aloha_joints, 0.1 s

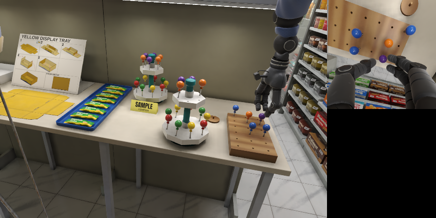R joints 58 100 -98 79 -51 12 82, 299 -1008 77, 1 0 -100, 99 -16 1, 28, tips 0 -26 176, 15 25 178, -15 25 178. Torso joints 888. Base. Camera -384 -432 464, 87 -19 -46, -19 -98 5
[1.005, 1.753, -1.711, 1.384, -0.884, 0.211, 1.437, 0.18, 0.000, -0.026, 0.176, 0.015, 0.025, 0.178, -0.015, 0.025, 0.178, 0.888, 0.000, 0.000, 0.000]

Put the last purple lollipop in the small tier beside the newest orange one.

[0.995, 1.738, -1.728, 1.374, -0.856, 0.214, 1.447, 0.19, 0.000, -0.025, 0.176, 0.015, 0.025, 0.178, -0.015, 0.024, 0.177, 0.888, 0.000, 0.000, 0.000]
